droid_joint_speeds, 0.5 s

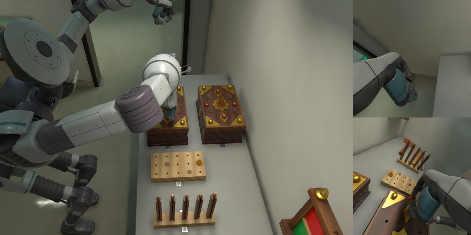R joints 153 8 -112 99 -66 107 -4, 635 46 188, 0 -1 -100, -10 -100 1, 5, tips 24 39 133, 27 74 136, 9 55 79. L joints 151 83 -83 112 70 -103 60, 622 558 376, -1 0 -100, -77 -64 0, 10, tips 24 -37 133, 26 -79 135, 9 -54 93. Torso joints 290. Base. Camera 587 -807 1130, 6 66 -74, 100 -6 2

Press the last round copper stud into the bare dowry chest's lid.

[-0.26, -0.40, 0.14, -0.75, 0.06, 0.25, 0.19, 1.00, 0.000, 0.000, 0.000, 0.000, 0.000, 0.000, 0.000, 0.000, 0.000, 0.00, 0.00, 0.00, 0.00, 0.00, 0.00, 0.00, 0.91, 0.000, 0.000, 0.000, 0.000, 0.000, 0.000, 0.000, 0.000, 0.000, 0.000, 0.000, 0.000, 0.000]
